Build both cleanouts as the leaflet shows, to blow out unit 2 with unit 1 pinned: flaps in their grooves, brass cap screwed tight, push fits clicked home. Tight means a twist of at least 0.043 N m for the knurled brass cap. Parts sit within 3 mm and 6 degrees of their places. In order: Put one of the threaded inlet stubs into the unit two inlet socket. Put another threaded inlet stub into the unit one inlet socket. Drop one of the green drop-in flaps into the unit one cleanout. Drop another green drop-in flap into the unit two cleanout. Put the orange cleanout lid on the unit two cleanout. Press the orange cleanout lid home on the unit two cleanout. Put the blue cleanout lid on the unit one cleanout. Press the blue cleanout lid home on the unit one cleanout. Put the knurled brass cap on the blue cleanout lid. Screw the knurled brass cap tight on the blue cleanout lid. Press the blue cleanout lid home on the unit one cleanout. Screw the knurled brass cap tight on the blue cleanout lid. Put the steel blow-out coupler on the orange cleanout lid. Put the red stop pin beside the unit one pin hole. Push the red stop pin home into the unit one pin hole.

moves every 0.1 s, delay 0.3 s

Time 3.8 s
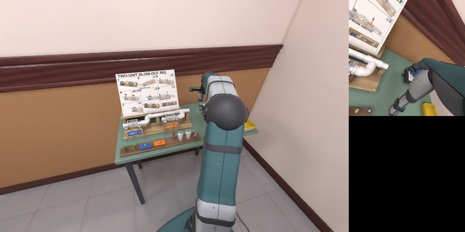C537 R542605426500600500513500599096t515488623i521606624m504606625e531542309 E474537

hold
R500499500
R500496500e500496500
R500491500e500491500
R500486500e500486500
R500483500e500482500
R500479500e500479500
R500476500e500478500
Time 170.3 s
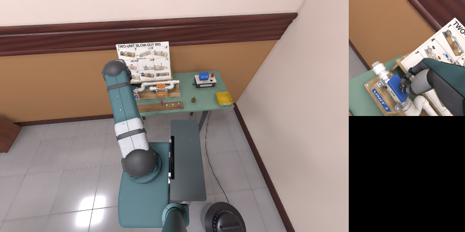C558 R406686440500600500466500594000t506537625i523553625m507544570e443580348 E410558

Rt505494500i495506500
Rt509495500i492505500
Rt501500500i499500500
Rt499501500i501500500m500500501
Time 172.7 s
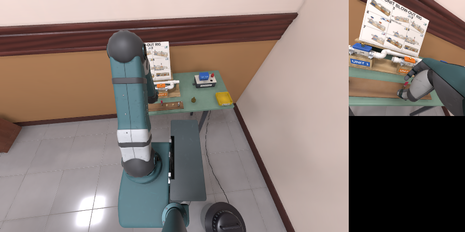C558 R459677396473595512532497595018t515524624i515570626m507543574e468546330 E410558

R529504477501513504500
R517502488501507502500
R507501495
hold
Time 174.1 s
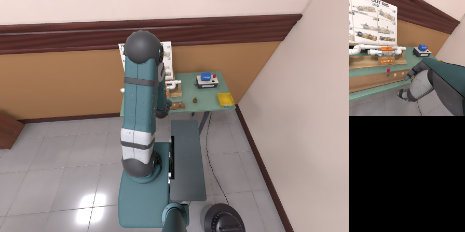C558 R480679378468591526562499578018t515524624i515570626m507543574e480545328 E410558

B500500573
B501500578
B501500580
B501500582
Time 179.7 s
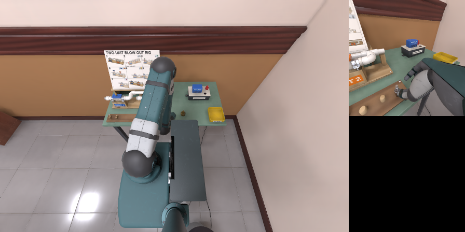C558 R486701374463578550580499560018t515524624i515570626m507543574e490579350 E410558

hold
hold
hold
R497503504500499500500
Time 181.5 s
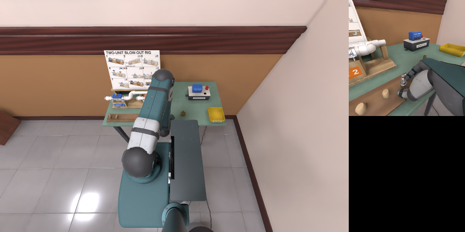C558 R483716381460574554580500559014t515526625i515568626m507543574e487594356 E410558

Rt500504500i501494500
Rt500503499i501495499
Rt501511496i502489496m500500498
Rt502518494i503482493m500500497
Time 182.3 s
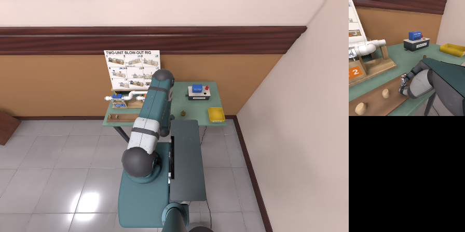C558 R483716381460574554580500559005t515532624i516560626m507543572e487594356 E410558

Ri502481492m500500497
hold
R500493500m500500497
R500481500
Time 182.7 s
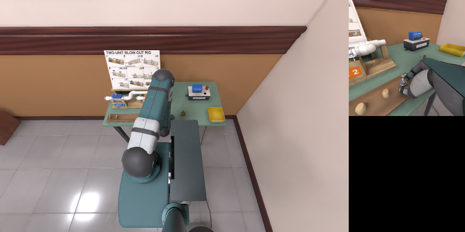C558 R483716381460574554580500559004t515533624i517560626m507543568e487594356 E410558

R498467502500499500500
R496454504m500501498
R492447509500497500500
R487445514500496500500
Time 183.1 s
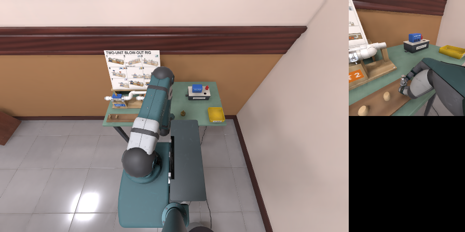C558 R483711381460574554580500559004t515533624i516560625m507544565e487591355 E410558

R481449520500494500500
R475455527500493500500
R468464534500491500500
R464476539500490500500
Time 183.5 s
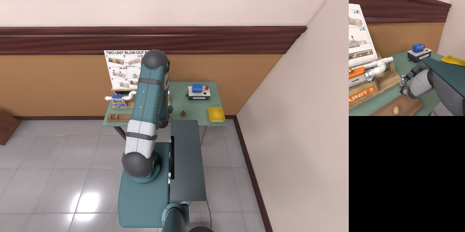C558 R479690385458574552578500563005t515533624i516560625m507545563e483568347 E410558

R461486542500490500500
R460494543500491500500
R463500539500492500500
R469504531500494500500
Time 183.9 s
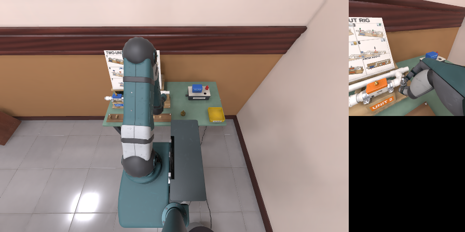C558 R466677399452575546569500572005t515533624i516560625m507545563e474553338 E410558

R477506523500496500500
R485507516500497500500
R491505510
R496502504
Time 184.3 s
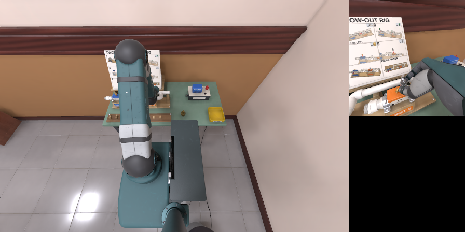C558 R452677414447575541561500579005t515533624i516560625m507545563e466556339 E410558

hold
hold
Rt504520493m500501499
hold
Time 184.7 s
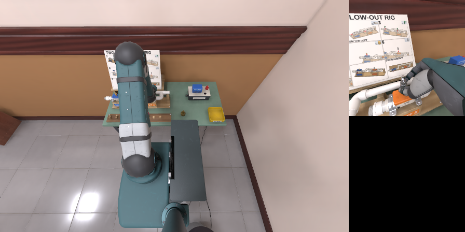C558 R448679417447575539559500580005t515533624i516560625m507545563e464559342 E410558

hold
R500503500
R501506500500501501500
R501507500
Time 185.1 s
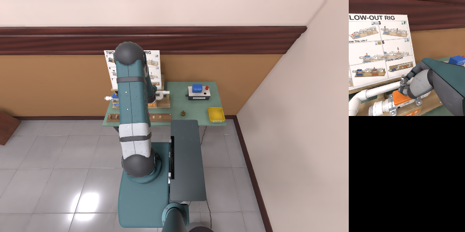C558 R449679417447575539559500580005t517533624i516560625m507545563e464559342 E410558

R500507500
R500506500
R500505500
hold
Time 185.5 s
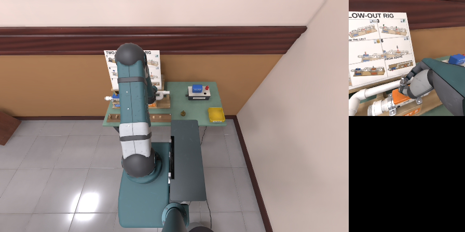C558 R449680417446574540560501580005t517532624i516560625m507546562e464560343 E410558

R500502499t501520493
hold
hold
Rt502529488i505473488m500499501
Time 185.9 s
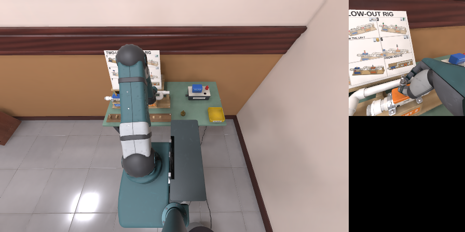C558 R449682417446574540560501580005t517533624i516560625m507546562e464562344 E410558

Rt503534484i506468483
Rt503534484i507467483
hold
Rm500501499
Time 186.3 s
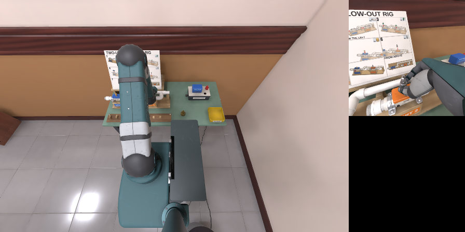C558 R449682417446574540560500580005t517533624i516560625m507545563e464562344 E410558

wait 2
R499503500
R499505500
R500507499
R500509499
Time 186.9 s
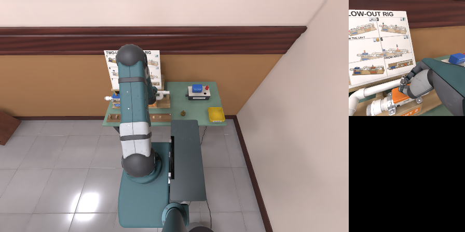C558 R449682417446574540560500580004t517533624i516560625m507545562e464562344 E410558

R500510499
R499510499t500533484
hold
hold
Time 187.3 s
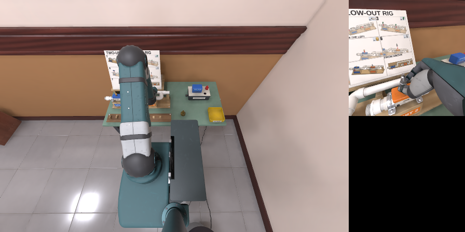C558 R449684418446574541560500580004t519534624i516560625m507545562e464563345 E410558

hold
R500504499t498529488i506470486
R499502499t497526489i505473488
R499500500t497523491i505476490
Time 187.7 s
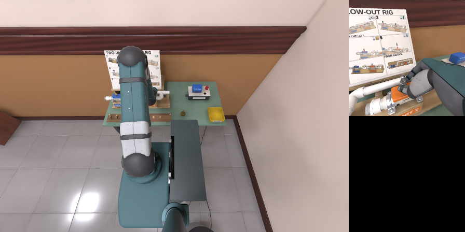C558 R449684418446574541560500580004t519534624i516560625m507545562e464564346 E410558

R499498499t497522492i504477491
Rt497520492i504478491
Rt498520493i504479492
Rt499519493
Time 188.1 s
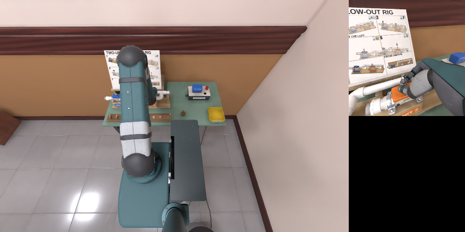C558 R449684417446574540560500580005t517533624i515560625m507545562e464563345 E410558

Ri504480492
Rt500514496i502485495
R500499500t500505499i500495499
Rt500499500i499501500
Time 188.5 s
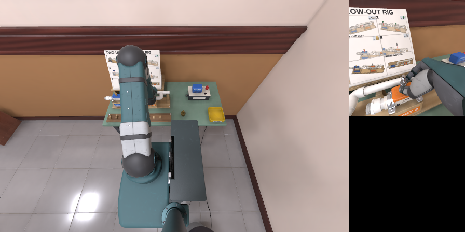C558 R449684417446574540560501580005t515533624i517560626m507545562e464563345 E410558

Rt500497500i499503500
Rt500496500i499505500
Rt500492499i499509499m500499505
Rt500494500i499507500m500498507
Ri500504500m499500506
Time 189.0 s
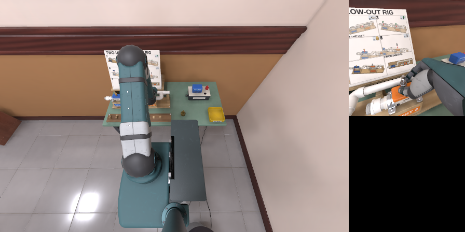C558 R449684417446574540560501580008t515531625i516562626m507545562e464563345 E410558

Rm499500506
R504495497i500499500m499500505
R508489494500501500500m500499504
R510486493500502500500m500500502
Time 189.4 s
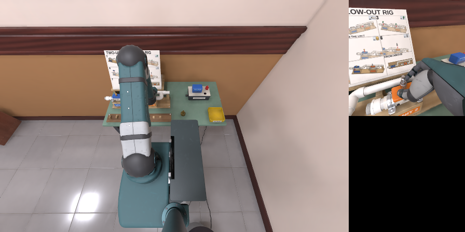C558 R449684417446574540560501580018t515524624i515570626m507544568e464563344 E410558

R509488493
R505493496500501500500m500500501
R501497498
hold
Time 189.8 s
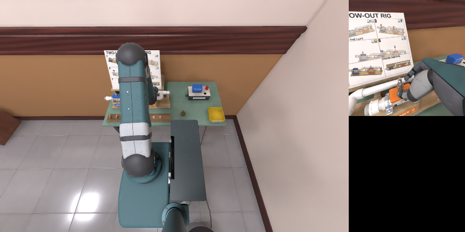C558 R451680415447574541561501579018t515523624i515570626m506543573e465559342 E410558

R500500500
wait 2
R500486500t500506500i500495500
R499476497t500505499i500494499
R494483477499496497500t500504500i500496500
